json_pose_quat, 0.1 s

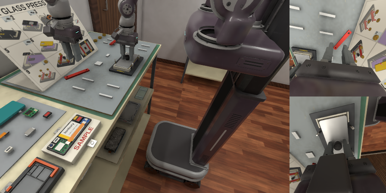R 411 9 895, 1 0 -100, -100 0 -1, 34. L 575 190 949, -1 0 -100, 100 0 -1, 30. Base. Camera 141 636 1253, 18 -71 -68, -95 -30 6
{"right": {"position": [0.411, 0.009, 0.895], "rotation": [0.002, -0.706, 0.708, -0.001], "gripper": 0.034}, "left": {"position": [0.575, 0.190, 0.949], "rotation": [0.001, -0.708, -0.706, 0.004], "gripper": 0.030}, "base": [0.000, 0.000, 0.000]}

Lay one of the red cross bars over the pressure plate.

{"right": {"position": [0.411, 0.008, 0.907]}, "left": {"position": [0.577, 0.188, 0.943], "rotation": [0.001, -0.727, -0.687, 0.005]}}
